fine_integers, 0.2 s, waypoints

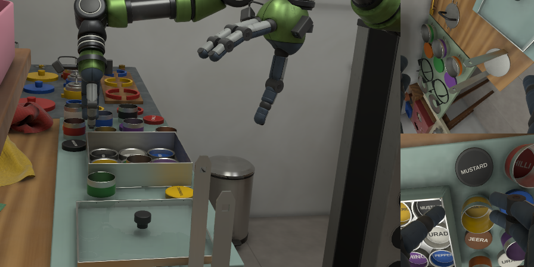R 557 -141 91, 0 0 -100, 0 -100 0, 51, tips 0 -35 145, 12 33 147, -12 33 146. L 369 360 286, 62 31 -72, -65 -31 -69, 126, tips 0 75 145, 12 -74 147, -12 -74 147. Base. Camera 605 1118 457, -23 -93 -30, -97 22 7
55691,-14148,9087,-31385,-5,4,5057,0,-3451,14520,1152,3320,14686,-1151,3311,14649,36904,36021,28610,-20656,12971,-5192,12610,0,7518,14543,1151,-7408,14653,-1152,-7408,14653,0,0,0

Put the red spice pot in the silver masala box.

58066,-19455,9107,-31232,3406,-78,5103,0,-3478,14523,1151,3274,14682,-1151,3289,14640,36897,36032,28608,-20657,12971,-5185,12610,0,7519,14543,1151,-7410,14652,-1152,-7410,14652,1,-2,2
